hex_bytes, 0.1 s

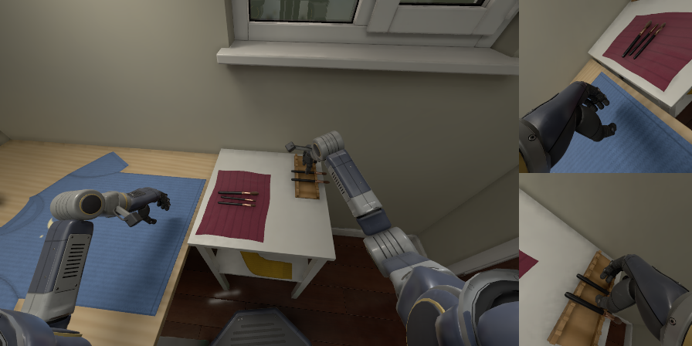R 190 558 532, 0 100 0, 11 0 99, 33, tips 14 23 124, 24 71 126, 6 71 126, -10 40 66, -22 39 59. L -330 561 322, 0 100 0, -38 0 -92, 39, tips 15 -20 124, 21 -74 125, 4 -74 125, -12 -75 122, -28 -76 109. Base. Camera 1423, 0 75 67, 100 0 0

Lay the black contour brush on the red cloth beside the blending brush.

7EA8188167F48057FBA6980080080080080080080080080080080080080080080080080080080080080097B800800800800800800800800800800800800800800800800800800
